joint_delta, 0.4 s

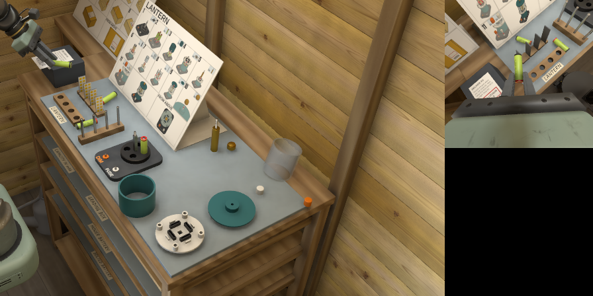R joints -61 38 6 79 -44 75 121, 416 468 136, 53 -34 -78, -60 -79 -7, 17. Torso joints 517. Camera -62 -975 1100, 48 58 -66, 81 -58 8

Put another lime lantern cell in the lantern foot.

R600442542509562576180493
